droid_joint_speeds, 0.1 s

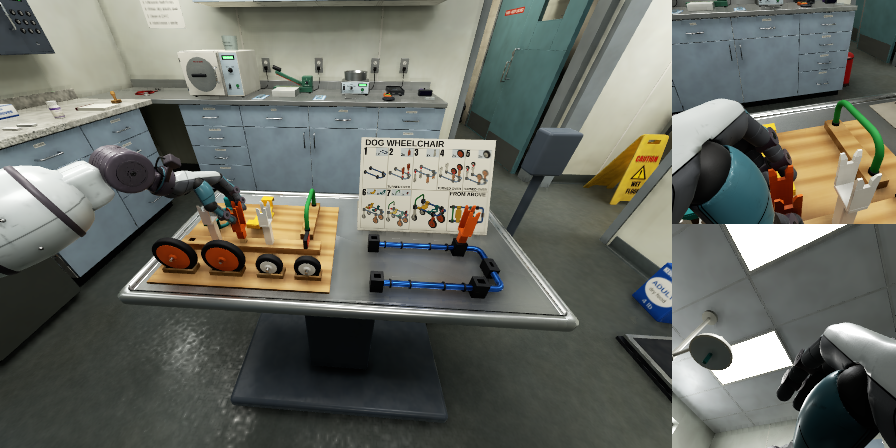R joints 49 27 45 94 141 -72 -54, 599 -557 308, 57 81 13, 0 -16 99, 50, tips 22 23 153, 30 93 155, 6 93 155. L joints 94 65 -54 101 80 -51 41, 818 314 137, 4 -50 -86, -100 -1 -4, 32, tips 21 -32 153, 34 -83 154, 9 -84 154. Torso joints 291. Base. Head 3 36. Camera 262 5 511, 81 4 -59, 5 -100 0

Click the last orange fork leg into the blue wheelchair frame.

[0.00, 0.00, 0.00, 0.00, 0.00, 0.00, 0.00, 0.57, 0.000, 0.000, 0.000, 0.000, 0.000, 0.000, 0.000, 0.000, 0.000, 0.34, 0.04, -0.10, 0.01, 0.16, -0.18, 0.04, 0.86, 0.000, 0.000, 0.000, 0.000, 0.000, 0.000, 0.000, 0.000, 0.000, -0.001, 0.000, 0.000, 0.00, 0.00, 0.00]
